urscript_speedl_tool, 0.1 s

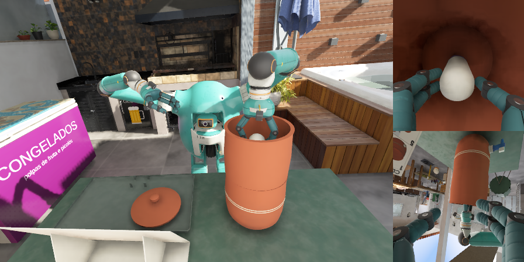R -123 243 703, 70 42 -57, 57 16 81, 55, tips 0 -37 145, 12 35 147, -12 35 147. L 168 321 548, -1 100 -1, -95 -1 30, 50, tips 0 34 146, 12 -33 147, -12 -33 147. Base. Camera 639, -4 44 90, 100 8 0

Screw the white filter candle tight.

speedl(in_tool([0.000, 0.000, 0.000, 0.00, 0.00, 0.00]), a=5) # right
rq_move(143) # right
set_thumb([0.000, 0.000, 0.000]) # right
set_index([0.000, 0.000, 0.000]) # right
set_middle([0.000, 0.000, 0.000]) # right
speedl(in_tool([0.000, 0.000, 0.000, 0.01, 0.00, -0.59]), a=5) # left
rq_move(191) # left
set_thumb([0.000, -0.020, 0.000]) # left
set_index([0.000, 0.000, 0.000]) # left
set_middle([0.000, 0.019, 0.000]) # left
set_base([0.000, 0.000, 0.00])
